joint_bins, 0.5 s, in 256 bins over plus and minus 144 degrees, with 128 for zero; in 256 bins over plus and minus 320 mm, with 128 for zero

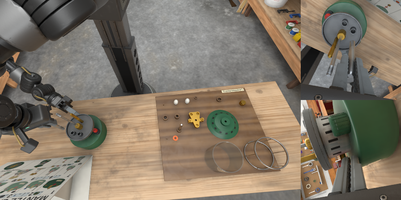R joints 39 35 -88 95 3 4 -46, 474 -19 85, 35 89 -30, -11 -28 -95, 3. L joints 104 -3 -119 65 -65 37 13, 568 18 275, -18 -11 -98, 52 -85 0, 11. Torso joints 930. Base. Camera 651 413 735, -43 -13 -89, -17 98 -6

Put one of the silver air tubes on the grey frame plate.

128 128 128 128 128 128 128 16 124 128 127 127 130 125 128 0 128 128 128 128
